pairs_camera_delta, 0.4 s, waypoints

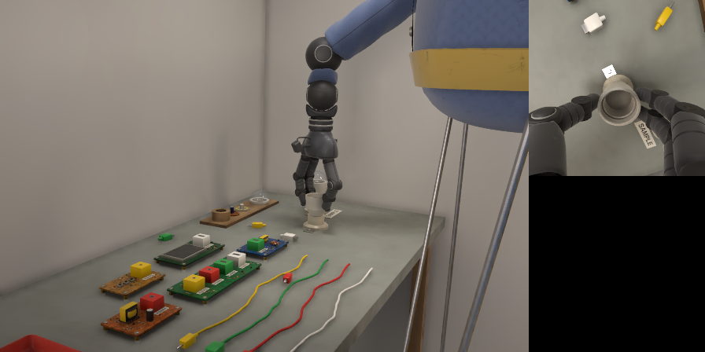R 135 60 1376, -2 98 20, -53 -18 83, 50, tips 0 -36 176, 15 37 179, -15 37 178. Base. Camera 408, 2 -98 -20

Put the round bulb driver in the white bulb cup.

position x=+0 y=-2 z=+0 rotation rx=+0.0 ry=-0.3 rz=-0.2 grip=+8 thumb thumb_x=+0 thumb_y=-5 thumb_z=+0 index index_x=+0 index_y=+4 index_z=+0 middle middle_x=+0 middle_y=+2 middle_z=+0 | base forward=+0 left=+0 turn_left=+0.0
